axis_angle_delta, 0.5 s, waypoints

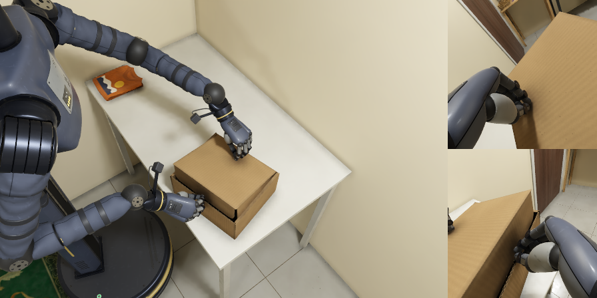R 415 -188 921, 54 46 -71, 65 -76 0, 0, tips 15 43 124, 21 53 126, 4 50 125, -13 51 122, -27 53 109. L 572 -74 938, -1 -17 -98, -51 85 -15, 0, tips 14 -45 123, 21 -53 125, 4 -50 125, -12 -51 121, -28 -53 110. Base. Camera 347 -730 1933, 16 56 -81, 96 -27 0

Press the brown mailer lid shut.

right position: -1.0 -1.8 1.0; rotation: -0.62 0.59 -0.51 0.6; thumb: 0.1 0.3 -0.1; index: 0.0 -0.1 0.0; middle: 0.0 -0.1 -0.1; ring: 0.0 0.1 0.0; little: 0.0 0.0 0.0
left position: -0.2 -0.1 -0.8; rotation: 0.63 -0.75 -0.19 0.4; thumb: -0.1 0.0 -0.1; index: 0.0 0.0 0.0; middle: 0.0 0.1 -0.1; ring: 0.0 0.1 0.0; little: 0.0 0.0 0.0
base: 0.0 0.0 0.0
